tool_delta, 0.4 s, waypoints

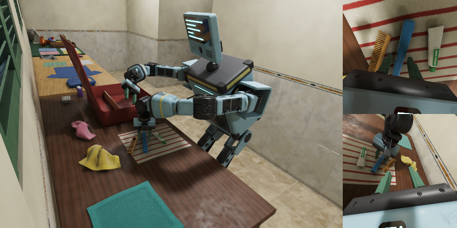R -205 462 1060, 12 42 -90, -63 -67 -40, 48. L -107 624 918, 0 100 1, 99 0 16, 41. Base. Camera 654, 3 45 89, 100 -6 0

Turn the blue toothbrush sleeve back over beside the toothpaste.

R500500500 L500501509501499500499 B500500500
